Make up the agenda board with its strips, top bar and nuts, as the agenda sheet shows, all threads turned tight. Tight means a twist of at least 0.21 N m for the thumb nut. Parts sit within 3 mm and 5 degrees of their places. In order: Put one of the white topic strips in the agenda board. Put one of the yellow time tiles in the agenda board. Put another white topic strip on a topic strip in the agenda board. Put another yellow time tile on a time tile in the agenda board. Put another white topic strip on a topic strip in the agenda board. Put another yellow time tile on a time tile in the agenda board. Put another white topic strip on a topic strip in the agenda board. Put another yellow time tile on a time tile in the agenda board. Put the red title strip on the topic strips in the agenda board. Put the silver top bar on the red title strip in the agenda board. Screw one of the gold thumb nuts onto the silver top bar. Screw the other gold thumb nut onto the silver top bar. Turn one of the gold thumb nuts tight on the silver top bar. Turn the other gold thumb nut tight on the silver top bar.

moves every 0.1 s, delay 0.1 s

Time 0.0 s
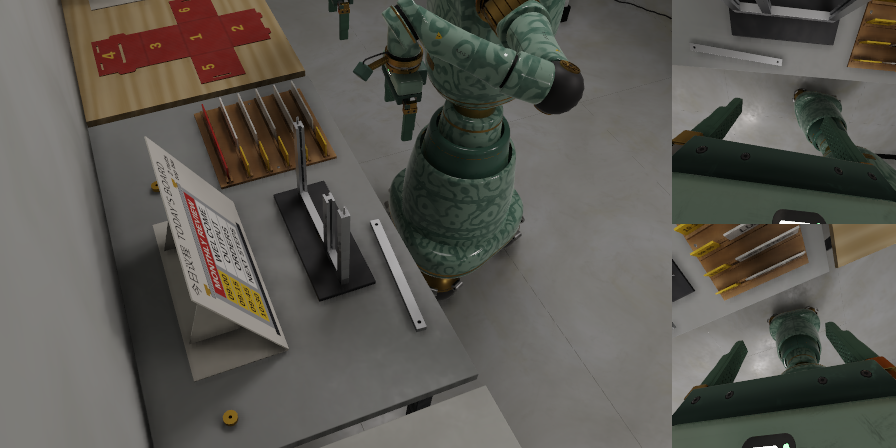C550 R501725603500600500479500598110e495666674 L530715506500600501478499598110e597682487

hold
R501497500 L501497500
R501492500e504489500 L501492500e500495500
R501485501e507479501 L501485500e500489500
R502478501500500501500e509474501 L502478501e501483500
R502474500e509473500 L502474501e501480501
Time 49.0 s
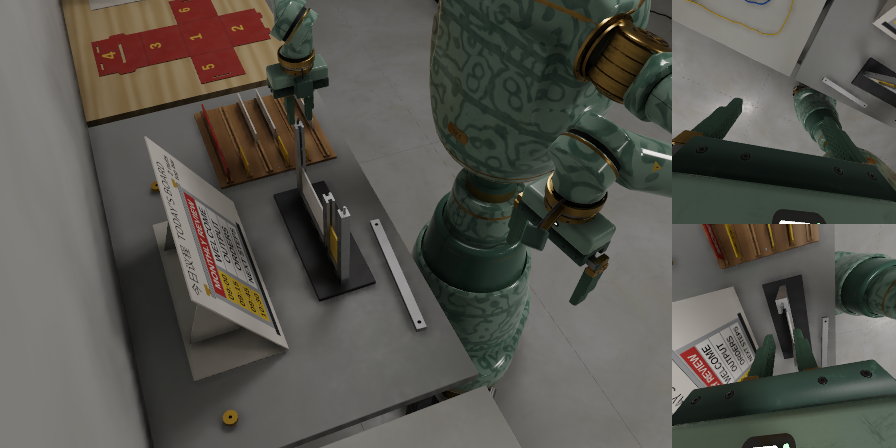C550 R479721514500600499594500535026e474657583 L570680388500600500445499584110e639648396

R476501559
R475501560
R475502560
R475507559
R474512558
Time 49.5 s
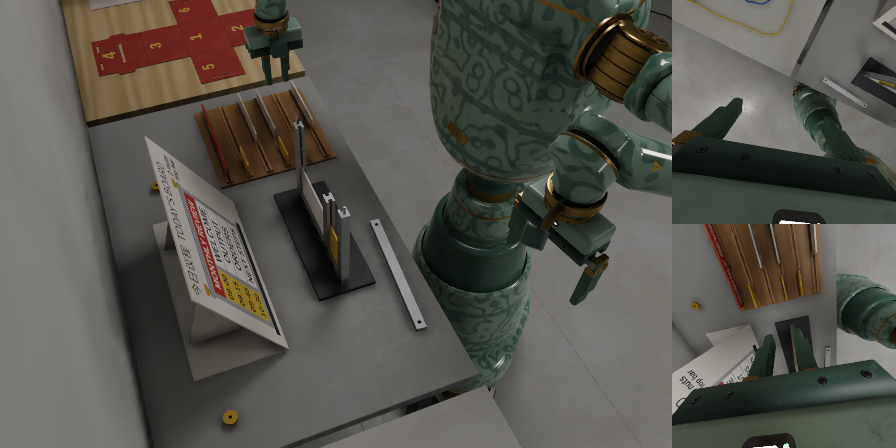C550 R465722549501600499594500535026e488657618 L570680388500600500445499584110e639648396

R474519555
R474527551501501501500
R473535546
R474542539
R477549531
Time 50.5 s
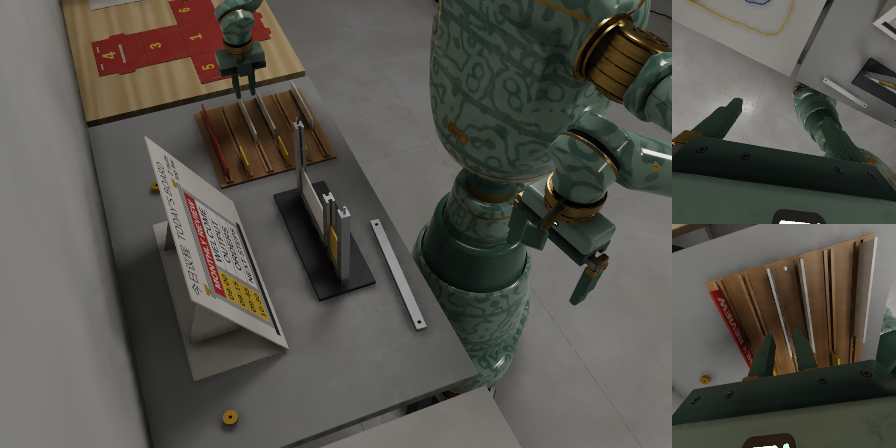C550 R442767584501600500594499534026e489668618 L570680388500600500446500584110e639648396

R499517501
R500507501
R500502500
R500501500
hold
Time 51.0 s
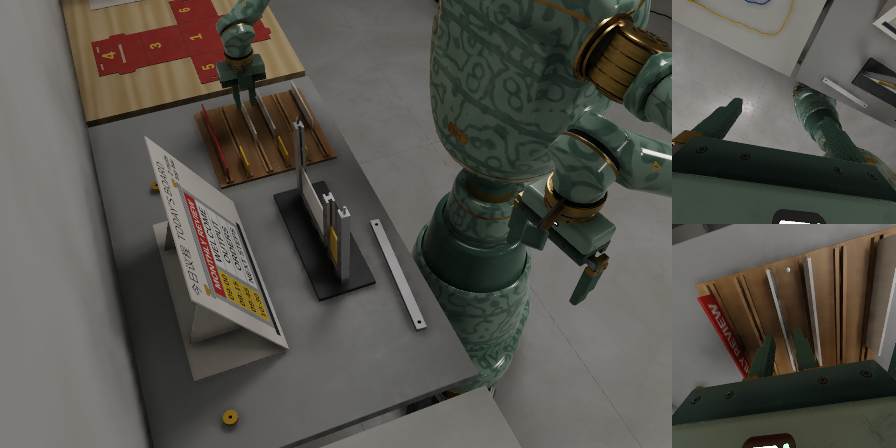C550 R442772584500600500594500534026e488671616 L570680388500600500445499584110e639648396

hold
hold
R501509500
R501518499
R501521499
R500518500
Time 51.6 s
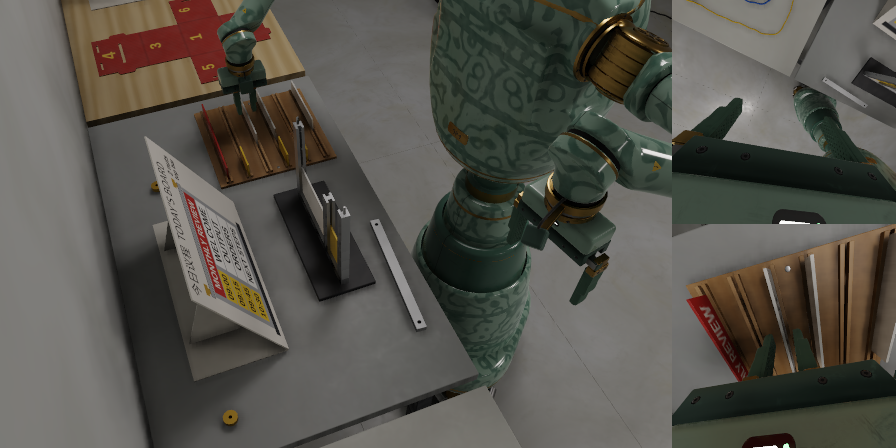C550 R442778584500600500594500534026e486674613 L570680388500600500445499584110e639648396

R501510500
R501503500
hold
R500499500500500500474
hold
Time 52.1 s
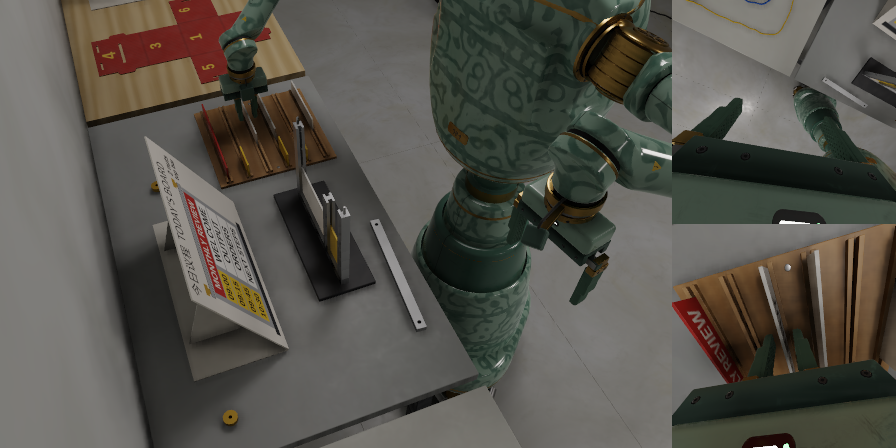C550 R442781584500600500594500534022e486676611 L570680388500600500445499584110e639648396

hold
hold
hold
hold
R500484500
R501466500500500500500
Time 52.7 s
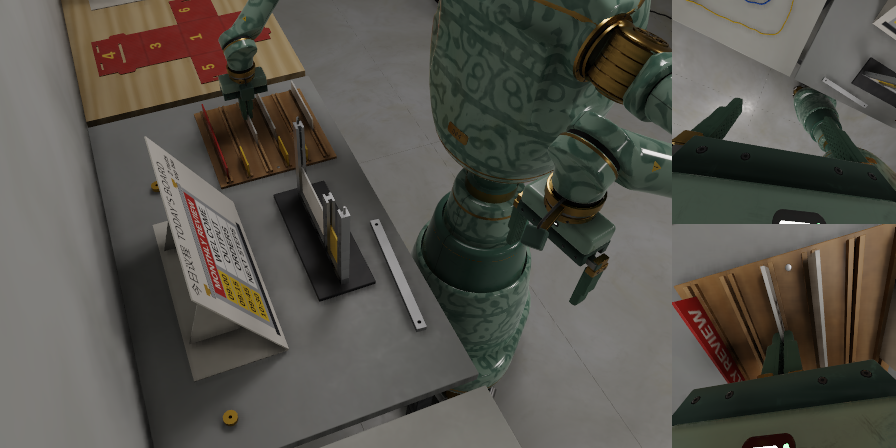C550 R442781584500600500594500534003e486676611 L570680388500600500445499584110e639648396

R506452498
R511444494
R514440491
R516440488
R519443484
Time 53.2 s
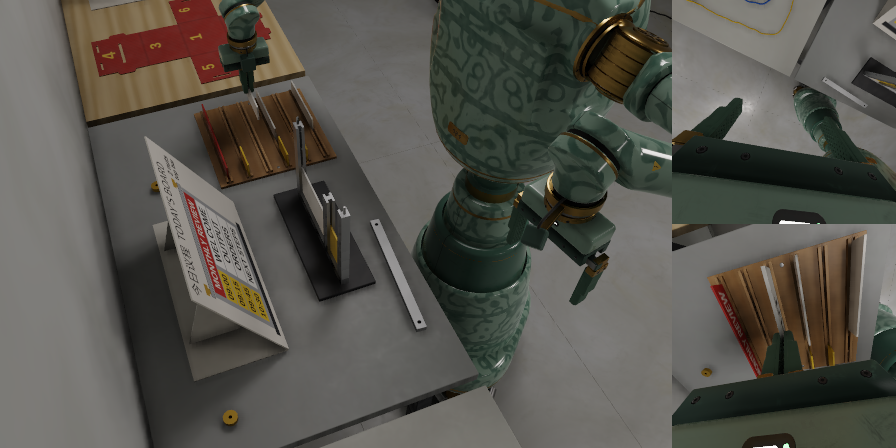C550 R447752580499600500594501534003e495663626 L570680388500600500445499584110e639648396

R521445479
R522449473
R524454466
R525462458
R526469452e479489478
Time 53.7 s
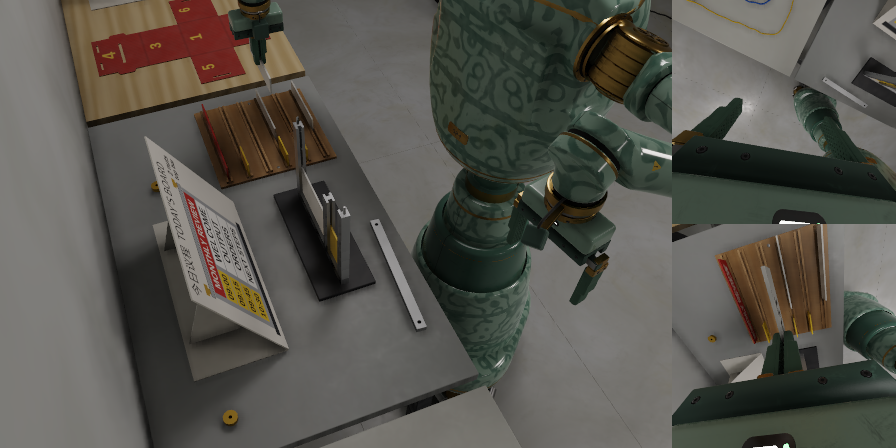C550 R459724566499600500594501534003e495658626 L570680388500600500445500584110e639648396

R526478447
R526485444
R526493442
R525497442500499499500
R524499441
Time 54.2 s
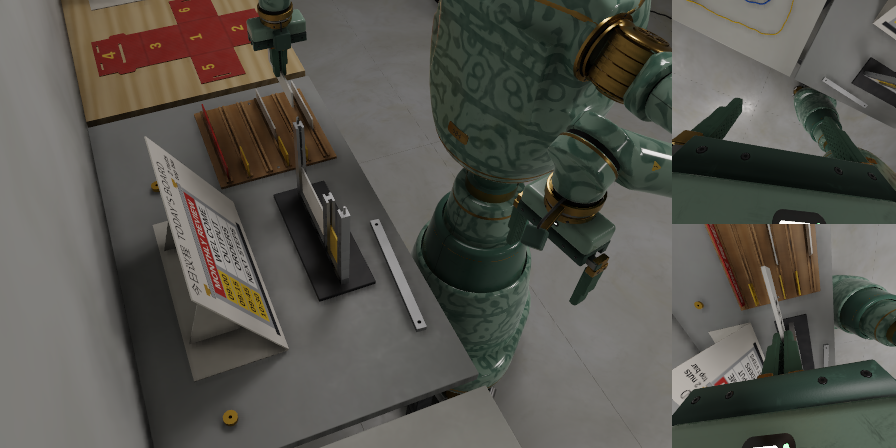C550 R472715536500600501594500534003e480654604 L570680388500600500445500584110e639648396

R524500441
R524500442
R523500444
R520503453
R514508466
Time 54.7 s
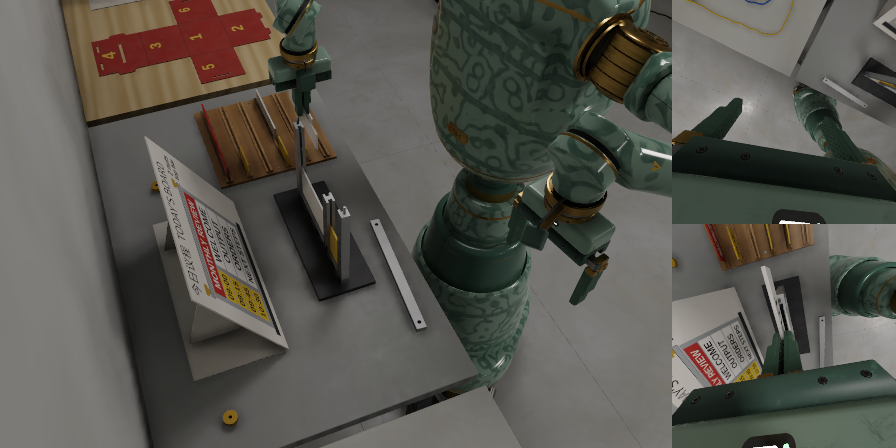C550 R483715507500600501594499535003e473655578 L570680388500600500445500584110e639648396

R507513482
R503517494
R501512499
R500505500
R500502500
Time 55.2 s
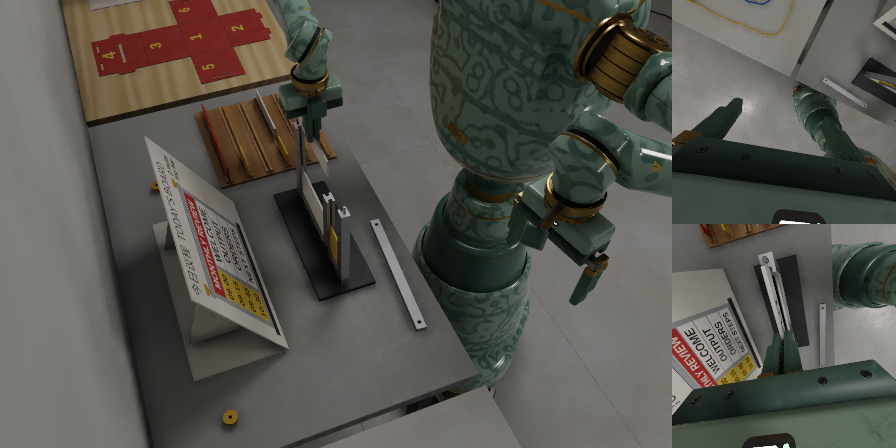C550 R487722498500600501594500535003e473659567 L570680388500600500446500584110e639648396

hold
hold
hold
R500501500
R500503500
R500505501499500499500
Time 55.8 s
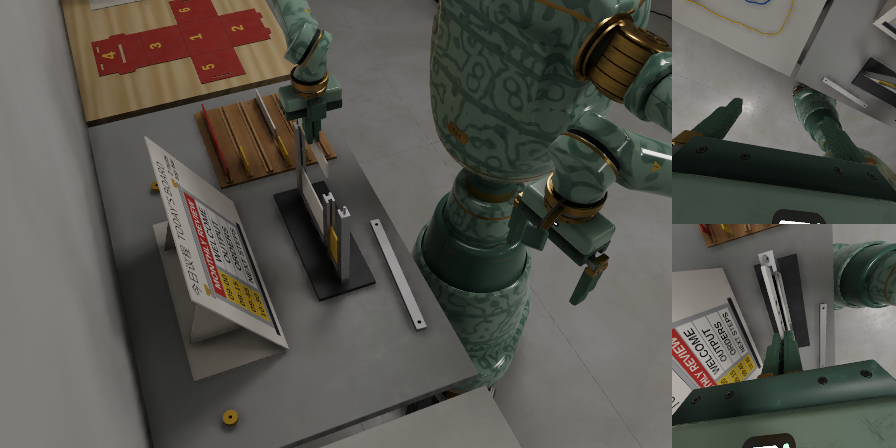C550 R487723498500600500594500535003e473660567 L570680388500600500445499584110e639648396

R501507501
R501510501
R500512501
R500515501
R500518501
